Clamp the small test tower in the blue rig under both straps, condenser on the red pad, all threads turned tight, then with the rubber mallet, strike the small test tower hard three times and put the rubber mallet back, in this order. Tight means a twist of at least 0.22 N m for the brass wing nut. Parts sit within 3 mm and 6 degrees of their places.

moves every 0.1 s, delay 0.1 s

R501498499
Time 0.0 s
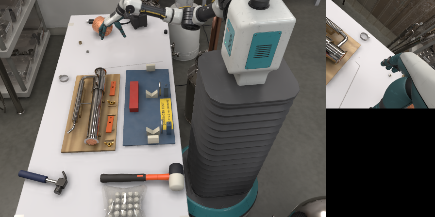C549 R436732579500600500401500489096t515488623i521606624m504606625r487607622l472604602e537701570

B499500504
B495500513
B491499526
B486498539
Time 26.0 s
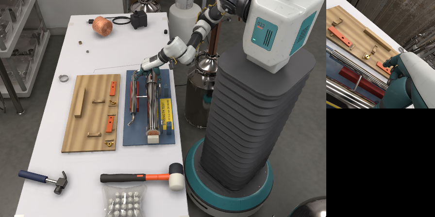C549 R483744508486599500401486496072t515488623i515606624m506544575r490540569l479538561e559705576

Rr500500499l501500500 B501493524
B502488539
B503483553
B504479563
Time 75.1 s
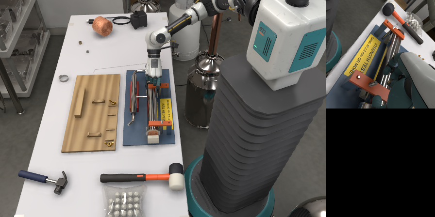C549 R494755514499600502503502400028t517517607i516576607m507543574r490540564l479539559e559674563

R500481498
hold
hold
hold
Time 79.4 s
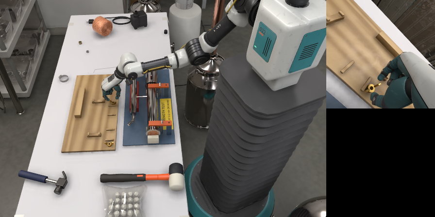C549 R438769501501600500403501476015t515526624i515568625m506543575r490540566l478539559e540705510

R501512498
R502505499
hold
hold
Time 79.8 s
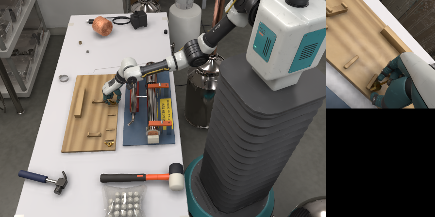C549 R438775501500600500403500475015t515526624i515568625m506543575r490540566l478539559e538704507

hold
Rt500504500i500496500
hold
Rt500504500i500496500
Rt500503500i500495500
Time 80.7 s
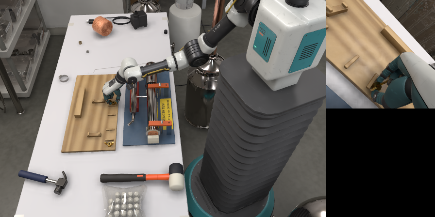C549 R438775501500600500403500475007t515531624i515562626m506543575r490540566l478539559e538705508

Rt500507498i501492497m500500497r500500497l501500498
Rt501511497i502489496
Rm500500497r500500497l501501497
Rt501511497m500500497r500500497
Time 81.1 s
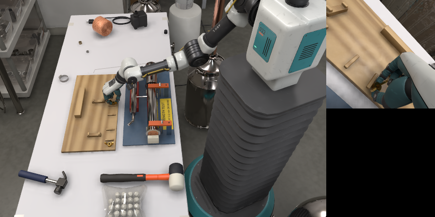C549 R438775501500600500403500475005t515531624i516560625m507543572r490540564l479539558e538705508

Rm500500497r500500497l501500498
Rm500500497r500500497l500500498
Rt502511497m500500497r500500497l500500498
hold
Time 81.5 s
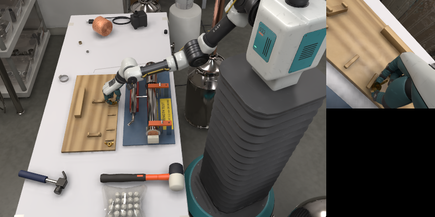C549 R438775501500600500403500475005t515532624i516559625m507544568r490540560l479540555e538705508

R501495500m500500497r500501497l500501498
R501491500
R501483500m500500497l500501498
R501473499
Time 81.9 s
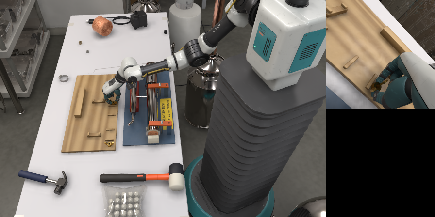C549 R438774501500600500403500475005t515532624i516560625m507544565r490541558l479541553e539705508

R510465502500501500500m500501498r499501499l500501499
R526463506500503500500
R544463511500504500500
R555464513500505500500r500502499
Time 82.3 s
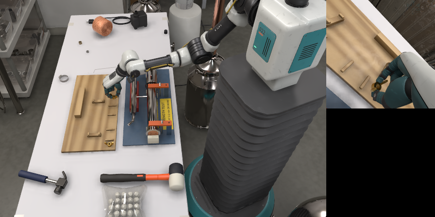C549 R442763502500600500403500477005t516532624i516560625m507545563r490541557l478542551e545706515

R561465514500506499500
R563468515500507499500
R564474515500507499500
R566484515500507499500
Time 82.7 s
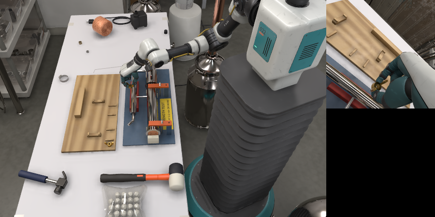C549 R464750507500600500401500485006t516532624i516560625m507545563r490543556l478542551e565703536

R567495514500507499500
R568507514500507499500
R553510511500505499500
R529507505
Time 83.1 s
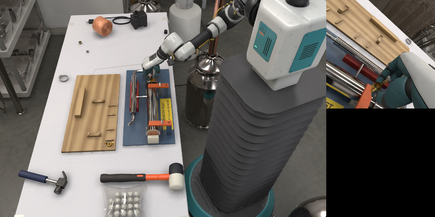C549 R493748514500600501400500495006t516532624i516560625m507545563r490543556l478542551e585684559

hold
hold
hold
hold
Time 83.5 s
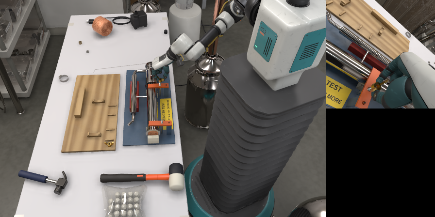C549 R498749515501600500400501496006t516532624i516560625m507545563r490543556l478542551e587683560

hold
hold
R499500499t503511497
hold
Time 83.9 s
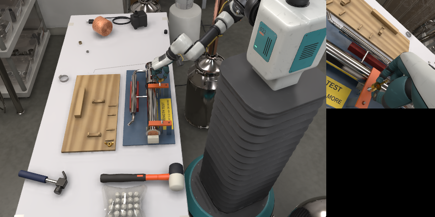C549 R498749515501600500400501496006t516532624i516560625m507545563r490543556l478542551e586683560

hold
R499499498
hold
hold
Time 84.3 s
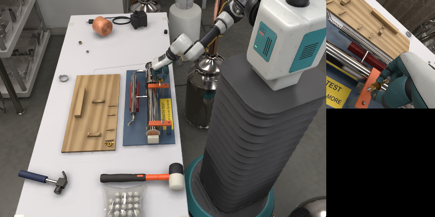C549 R497749515501600501400501496005t517532624i516560625m507545563r490543556l478542551e586683560

R499500499
R499502500499500500500
R499503500
R499504499
R499504498
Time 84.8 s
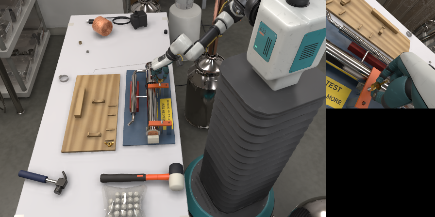C549 R497750515501600500400501496005t517532624i516560625m507545563r490543556l478542551e586683560

R500505498
R500506499
R500507499
R499507498
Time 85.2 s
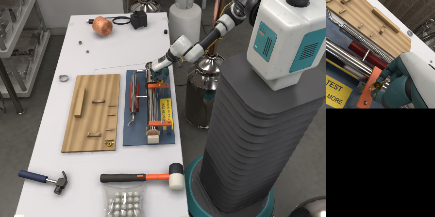C549 R497753515501600500400501496005t517532624i516560625m507545563r490543556l478542551e588686558

R499507498t500511497
hold
R500501498
Ri501491498
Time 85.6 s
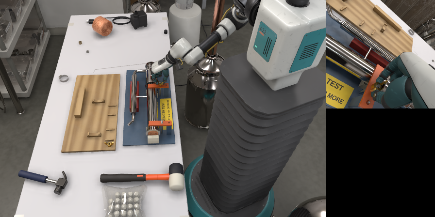C549 R497755515501600500400501496005t516532624i516560625m507545563r490543556l478542551e590689554

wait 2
Rt501506498i500495498
Rt501500500i500500499
Rt500498500i500502500
Rt500496500i500504500
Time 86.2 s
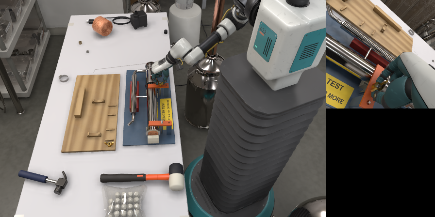C549 R497755515501600500400501496007t515531624i516561625m507545563r490543556l478542551e590689554

Rt500490500i500511500m500500502r500499502l500499501
Rt500483500i500516500m500497504r500497503l500500503
Rt500488500m500498508r500499505l500499504
Rm500499507r500499503
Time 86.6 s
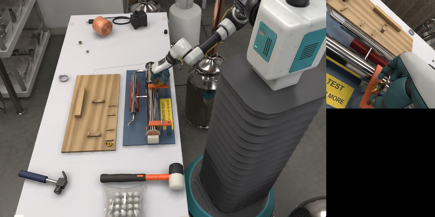C549 R497755515501600499400501496025t515518624i516574625m507543566r490541558l478541553e590689554

Rm499501506r500501505l501498505
Rm499501504r500499505l501498503
R503497498l501499503
R509493497r500500502
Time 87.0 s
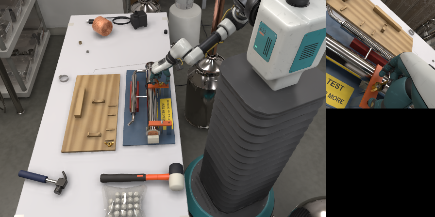C549 R498755515501600500400501496031t515515624i516578625m506543574r490540565l479539558e590689555

R512491501501500501500r500500501l500500501
R510494508l500500501
R508498512
R510500512i499500500
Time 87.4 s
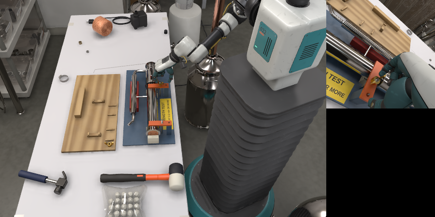C549 R501753517500600500400500496031t515515624i516579625m506543574r490540566l478539559e591683559

R514500508
R517500502i499497500
R517499494i499496500
R515499488i500494500
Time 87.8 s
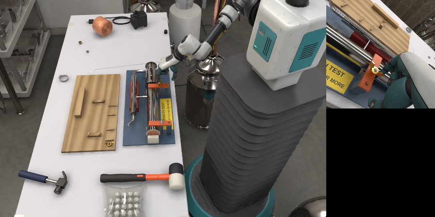C549 R506753519500600500400500496033t515515624i515582625m506543574r490540566l478539560e590674565

R509499484
R502499481i501493500
R495500480
R489500482i502494499
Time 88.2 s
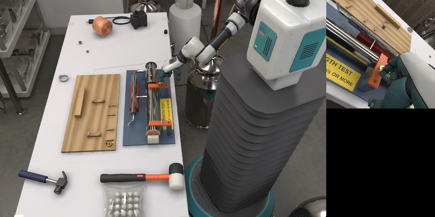C549 R509754514500600501400500497031t515515624i514577625m506543574r490540566l478539560e600685555

R484499487
R481499495i501500500
R481500502i500503501
R484500509i500506501
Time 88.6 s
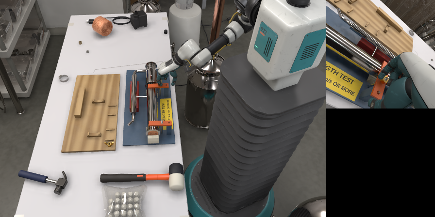C549 R504753511500600500400500496027t515515624i516571624m506543574r490540566l478539560e598691551

R490500513i500507501
R497499517i499507501
R504499516i499506500
R510500514i498505500
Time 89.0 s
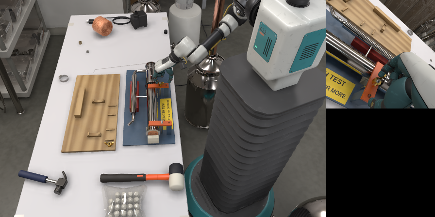C549 R501754516500600500400500496031t515515624i516578626m506543574r490540566l478539560e591685558

R515500508
R517500502i498499500
R517499495i499496500
R515499489i500494500
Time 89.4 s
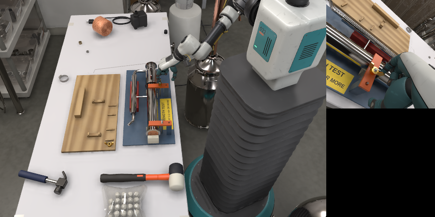C549 R506754519500600500400500496034t515515624i514584626m506543574r490540566l478539560e590675564

R510499485i501493500
R504499481i501492499
R497499480i502492499
R490499481i502493499
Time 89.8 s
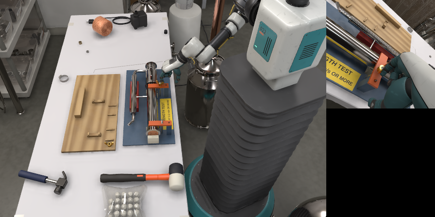C549 R510754515500600501400500497032t515515624i513580625m506543574r490540566l478539560e598682558

R485499486i502494500
R481500493
R481500501i501502501
R483500508i501505501
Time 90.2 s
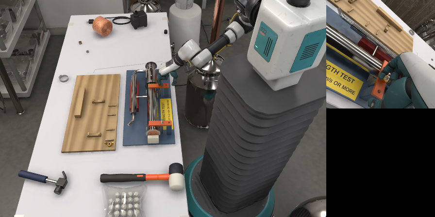C549 R505754511500600500400500497027t515515624i516571624m506543574r490540566l478539560e599691550

R489499513i500507501
R496500516i499507501
R502499516i498507501
R509500514i498505500
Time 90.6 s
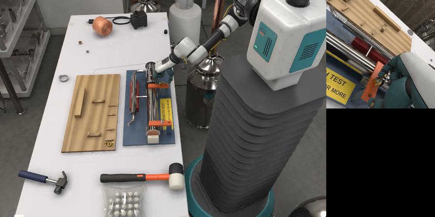C549 R501754516500600500400500496030t515515624i517577626m506543574r490540566l478539560e592685557

R514499509i498502500
R518500503
R517499496i499497500
R516499490i500495500
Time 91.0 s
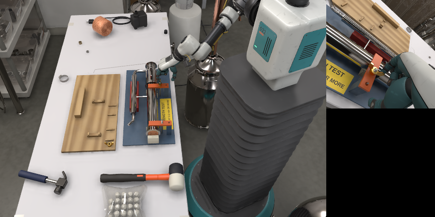C549 R506754519500600500400500496034t515515624i514584626m506543574r490540566l478539560e591676564

R511499485i500493500
R505500482i501492499
R497499480i502492499
R491499481i502493499
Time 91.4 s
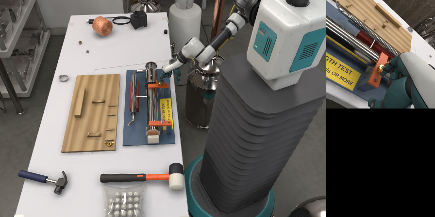C549 R510754514500600501400500497032t515515624i513579625m506543574r490540566l478539560e600685555

R485499485
R482499492i502498501
R481500500i501502501
R483500507i501504501
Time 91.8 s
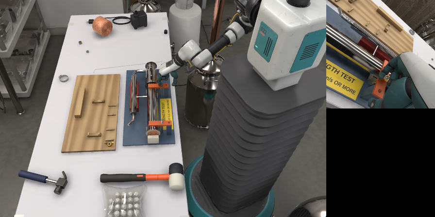C549 R505754511500600500400500497028t515515624i516572625m506543574r490540566l478539560e599691550

R487500512i500506501
R494499515i500507501
R501499516i499506500
R508499515i498505500
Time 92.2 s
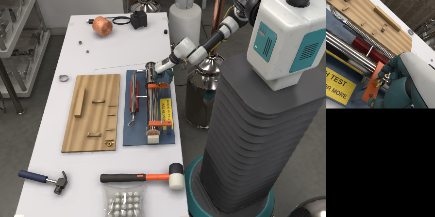C549 R501754516500600500400500496030t515515624i517577626m506543574r490540566l478539560e592687556

R514500511
R518500505i498500500
R518500497i499497500
R516499491i499495500
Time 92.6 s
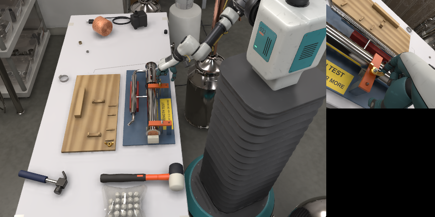C549 R506755520500600500400500496034t515515624i515584626m506543574r490540566l478539560e591677563

R511499485
R506499482i501493499
R499499480i502492499
R492499481i502493499
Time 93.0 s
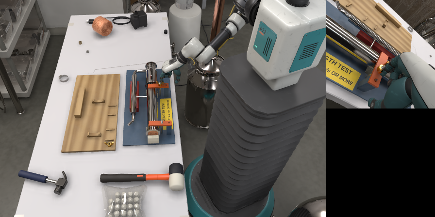C549 R510755515500600500400500497032t515515624i513581625m506543574r490540566l478539560e599682558

R486499485i502495500
R482499490i502497501
R482500498i501501501
R483500506i501504501
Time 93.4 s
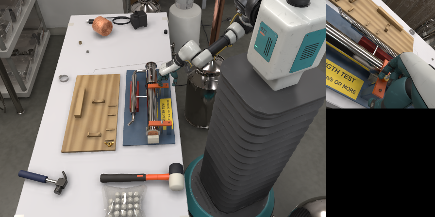C549 R504755511500600500400500497028t515515624i516572625m506543574r490540566l478539560e598692550

R487500512i500505501
R492499516i499507501
R498499515i499506500
R502499512i498506500
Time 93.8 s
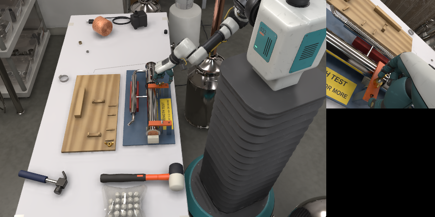C549 R501755515500600500400500496030t515515624i516576626m506543574r490540566l478539560e593687555

R505500508
R507500506
R508499504
R509499504i499497499
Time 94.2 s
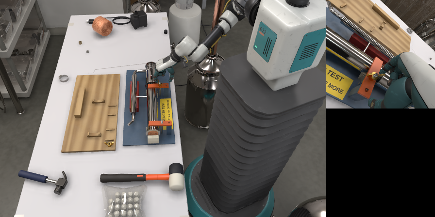C549 R503755519500600500400500496034t515515624i516584626m506543574r490540566l478539560e591679562

R508500502i499495499
Ri499492499
Ri498489499
Ri499488499
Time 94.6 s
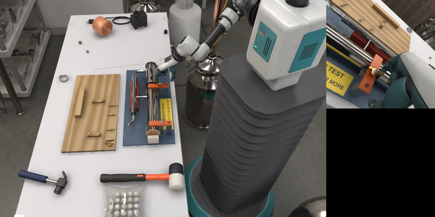C549 R504755519500600500400500496035t515515624i515586625m506543574r490540566l478539560e591677563

Ri499487499
Ri500486500
Ri500486500
Ri500486499
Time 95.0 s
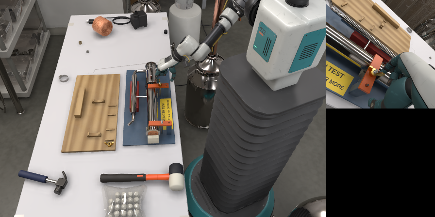C549 R504755519500600500400500496033t515515624i514583625m506543574r490540566l478539560e591677563

Ri501485499
Ri501485499
Ri501484498
hold
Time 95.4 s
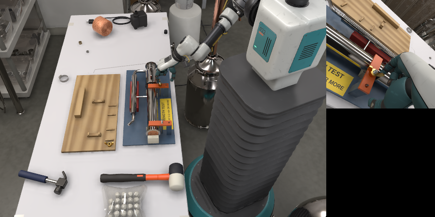C549 R504755519500600500400500496033t515515624i514581626m506543574r490540566l478539560e591677563

R499499498t500510500i501497500
R490499494t500506500i501492500
R485490489500500500500t501515498i502483498m501500497r500500497l500500498
R484474485500498500500t502525493i503471493l501500497
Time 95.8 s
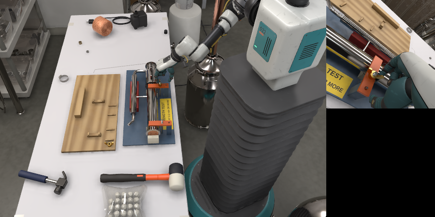C549 R502755519500600500400500496023t515522624i515576625m506543574r490540566l478539560e591680562

R483469480500494500500t502528491i503472491m500500497r500500497
R477479471500489499500t499494502i499506502m500500503r500500503l500500502
R473490463500486500500m500500502r500500502l500500502
R468495454500483500500m500500502r500500502
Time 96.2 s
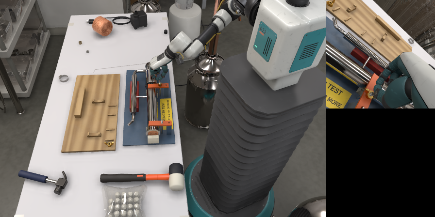C549 R494746510501600500401501486000t516536622i516559623m506543573r490540565l479539558e584681562

R464497448500480500500i499505501m500500501r500500501l500500501
R458499441500477500500
R456501440500476500500
R455504440500476500500
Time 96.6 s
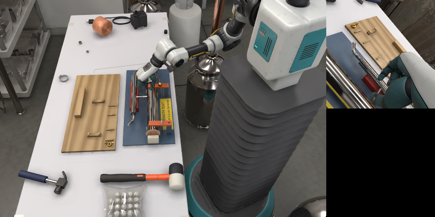C549 R480746490501600500408501460015t515526624i515568625m507543574r490540566l478539560e576705535

R457509441500477501500
R459515442500478501500
R460519443500478501500
R462520446500479501500
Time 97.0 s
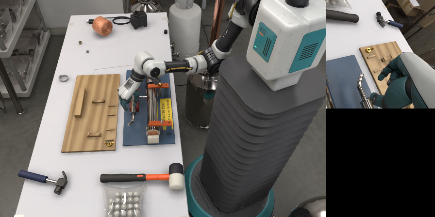C549 R463751467501600500425501434016t515525624i515568625m507543574r490540566l478539560e558713506

R465519451500480501500
R468517456500482501500
R473514465500486501500
R479510472500489501500
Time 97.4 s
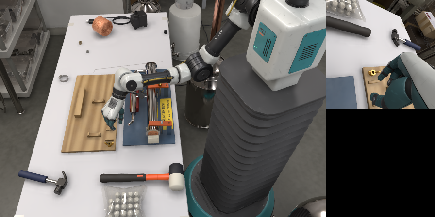C549 R449758448501600500445501417016t515525624i515568625m507543574r490540566l478539560e539706487

R483509477500491501500
R484508477500491501500
R487507481500492501500
R493503488
